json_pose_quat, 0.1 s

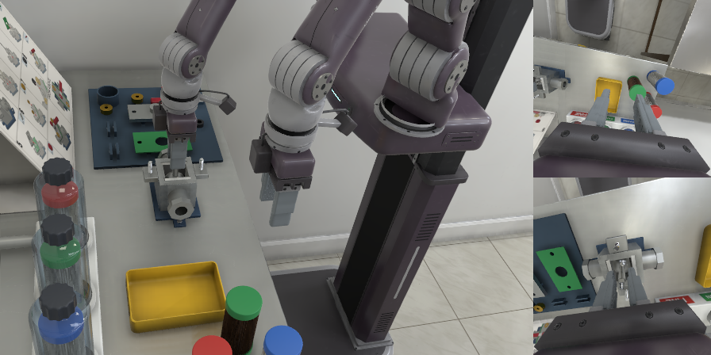R 453 68 961, 1 0 -100, -1 100 0, 23. L 357 367 1112, -1 0 -100, -2 100 0, 43. Base. Camera 607 945 1698, -28 -71 -65, -96 25 14
{"right": {"position": [0.453, 0.068, 0.961], "rotation": [0.003, -0.007, 1.000, 0.000], "gripper": 0.023}, "left": {"position": [0.357, 0.367, 1.112], "rotation": [0.003, 0.008, -1.000, -0.002], "gripper": 0.043}, "base": [0.000, 0.000, 0.000]}

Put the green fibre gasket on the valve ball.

{"right": {"position": [0.453, 0.067, 0.969], "rotation": [0.004, -0.007, 1.000, 0.000]}}
